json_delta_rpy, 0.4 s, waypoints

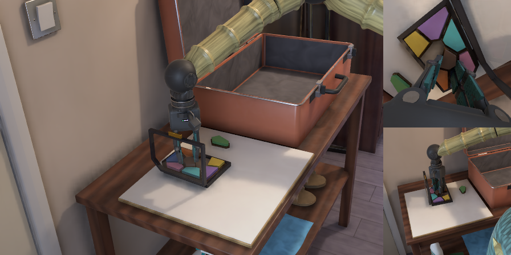R 811 -64 51, 0 0 -100, 91 42 0, 31. Camera 407 978 748, 30 -82 -48, -95 -31 -7

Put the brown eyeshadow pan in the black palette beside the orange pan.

{"arm": {"position": {"x": 0.5, "y": -0.1, "z": -0.4}, "grip": 0.23}}
